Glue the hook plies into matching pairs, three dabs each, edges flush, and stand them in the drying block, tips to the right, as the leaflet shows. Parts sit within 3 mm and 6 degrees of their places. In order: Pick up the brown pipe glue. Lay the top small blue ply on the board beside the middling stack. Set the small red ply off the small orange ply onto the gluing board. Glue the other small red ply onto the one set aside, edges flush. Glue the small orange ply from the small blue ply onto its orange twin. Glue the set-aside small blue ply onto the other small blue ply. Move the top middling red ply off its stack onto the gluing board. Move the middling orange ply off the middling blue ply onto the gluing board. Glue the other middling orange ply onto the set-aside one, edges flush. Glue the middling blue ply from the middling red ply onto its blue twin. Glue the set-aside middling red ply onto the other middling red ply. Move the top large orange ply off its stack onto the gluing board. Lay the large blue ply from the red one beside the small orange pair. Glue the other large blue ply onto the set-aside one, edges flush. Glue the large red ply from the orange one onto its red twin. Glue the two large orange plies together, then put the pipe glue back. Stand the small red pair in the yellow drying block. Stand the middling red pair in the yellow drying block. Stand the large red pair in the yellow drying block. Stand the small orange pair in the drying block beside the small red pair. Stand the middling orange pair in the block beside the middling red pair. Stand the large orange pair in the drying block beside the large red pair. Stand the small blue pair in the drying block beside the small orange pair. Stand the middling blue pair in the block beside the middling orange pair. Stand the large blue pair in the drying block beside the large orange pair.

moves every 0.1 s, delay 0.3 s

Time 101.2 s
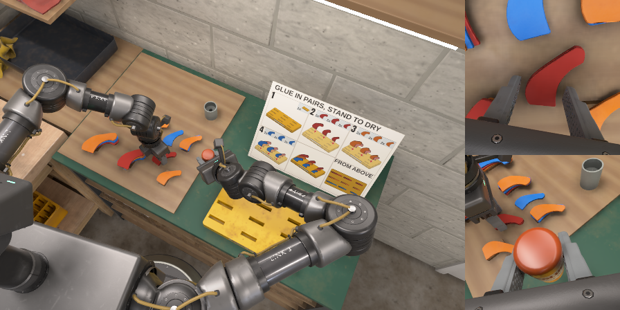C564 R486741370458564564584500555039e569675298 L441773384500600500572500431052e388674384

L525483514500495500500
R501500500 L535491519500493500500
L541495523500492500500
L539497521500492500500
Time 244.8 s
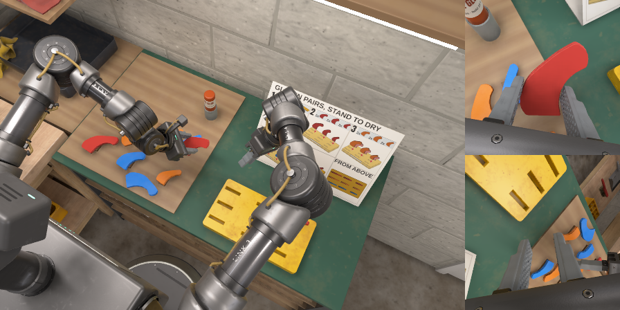C564 R513732363444580480435442451028e536657316 L477746382551578537537519409046e403664394

R488496509498503504500 L511495490504505497500
R494498504499502502500 L505497496
hold
R500500500 L500500500
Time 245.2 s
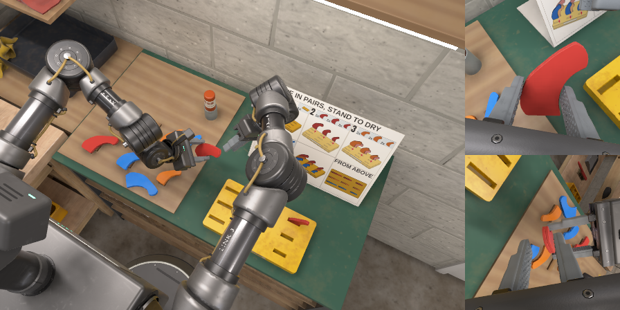C564 R503728371434573481437433461028e528660322 L487742375562569538528526408046e409664392

hold
hold
hold
R495505498e505503497
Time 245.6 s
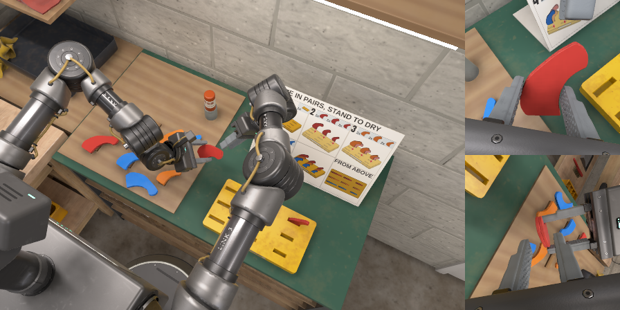C564 R502728372433572481437432462028e528660322 L487741374563568538526527407046e409664392

R490511497e510506494
R484517495e512513493
R482519495499500500500e511515496
R484517495e509514497
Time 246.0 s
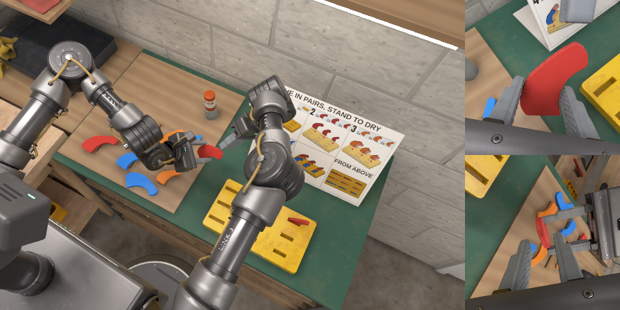C564 R501730371433572481437432462028e530661321 L487741374562568538526527407046e409664392

R488511497500500500500e506511498
R494505498
R498502499
hold
